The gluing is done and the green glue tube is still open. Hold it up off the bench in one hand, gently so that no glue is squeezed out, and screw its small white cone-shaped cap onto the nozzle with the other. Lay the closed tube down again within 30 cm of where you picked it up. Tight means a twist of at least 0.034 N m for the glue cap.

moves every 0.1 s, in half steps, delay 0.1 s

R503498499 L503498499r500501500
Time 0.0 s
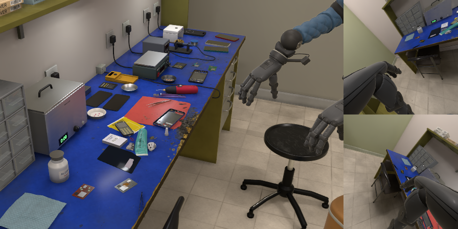C529 R579652570500600500410500457096t517487622i529606624m506607625r482607621e658589631 L611647495500600500591500542096t517513622i529394623m506393625r482393621e685613447

R496494500t500506502i499494501m500494500r501494500 L497494496499500502500t500495502i499506501m500506500r501506500
R486490501500502500500t500511502i499489501m500488500r501488500 L489488494499500506500t500489502i499511501m500512500r501512500
R466482504500506500500t500511501i499489501m500488500r501488500 L475476491496502512500i499511501m500512500r501512500
R444474507500508500500t500512500i499488500m500488500r501489500 L459464487492502519500t500489500i499512500m500512500r501512500
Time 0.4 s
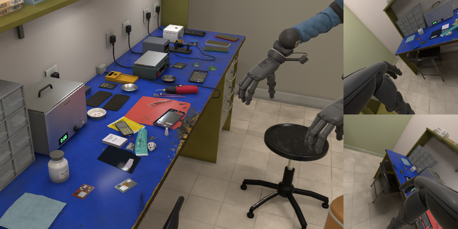C529 R576651570500600500409500459087t517495624i528597625m506599625r483598621e656589631 L608645494497600499591503542087t517505624i528403625m506401625r483402621e684613447

R425466510500510500500t500510500i499488500m500488500r501488500 L443452483490502527500t500490500i499512500m500512500r501512500
R409460513500512500500t500511500i499489500m500488500r501488500 L432444479488504530500t500490500i499511500m500512500r501512500
R402458514502512501500t500506500i500498500m500499500r501494500 L426442477488504532500t500488500i499511500m500512500r501512500e458482480
R403456512501512503500t501519499i499492500m500496500r500496500 L425440476488504535500t500489500i499512500m500512500r501512500e457480479
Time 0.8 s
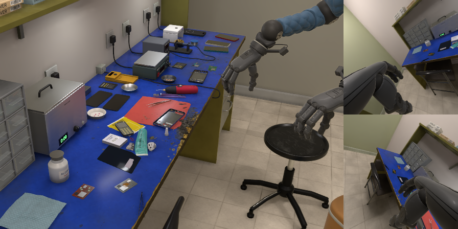C529 R555643573501600500406501467059t517509624i527584625m506584625r484583621e639590629 L592633490474596490588528538058t517492624i527418625m506417625r484418621e676609444

R405456513499514502500t500503500i500497500m500496500r500497500 L426440477488504535500t500490500i499510500m500510500r501506500e462480482
R407456514500514500500t500502500m500495500 L428440478488504535500t500491500i499505500m500505500r500505500e462480486
R405456513500512500500t500504499i500496499 L426440477488504535500t500498500i500503500r500503500e462478486
R404458514501512503500t500498500i500500499m500499500 L425442476487504534500t501485497i499510498m500506499e461476488
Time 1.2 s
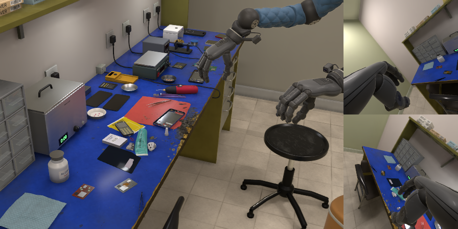C529 R535635576501600500403501476050t517514624i527580625m506581625r484581621e626589625 L576621485453587484580550533038t517481624i526427625m506426625r485425621e669606441

R404456514501514503500i500501500 L425440476487504534500t500498500i500501500m500502500e460474490
R405456513500514500500 L426440477488504535500t500489498i500505499m500504499e462474491
R405456513500512500500 L426442477488504535500t499504501i500495501m500498501e460472494
R405456513501512503500 L426442477488504535500m500498500e458470498
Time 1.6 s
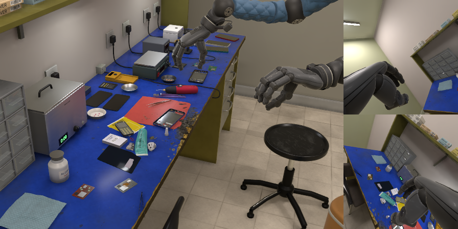C529 R513626579501600500401501486051t517514624i527581625m506581625r484581621e609586617 L557608480432570477565572524026t517473623i525432624m506430624r485427621e661600438

R405456513501514503500 L426442477489504533500e456466502
R403456512501514503500 L426442477488504532500e454464505
R409458513501512503500 L431446477488504530500e457464509
R422464510501508503500 L440454481490504527500e459464512
